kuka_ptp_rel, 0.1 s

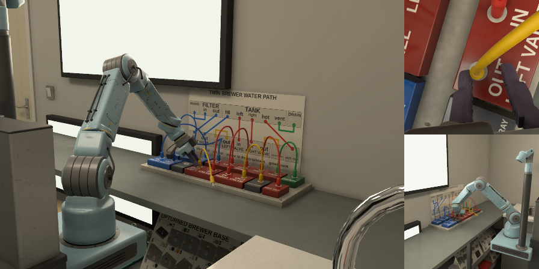R joints -32 41 -23 100 -49 45 96, 621 35 67, 28 -55 -79, -90 -44 -1, 30. Torso joints 534. Base. Camera -575 -856 474, 79 58 -19, 59 -81 2

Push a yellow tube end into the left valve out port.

PTP_REL {A1 -0.08, A2 -3.39, A3 1.04, A4 3.10, A5 0.19, A6 -0.87, A7 -2.15}
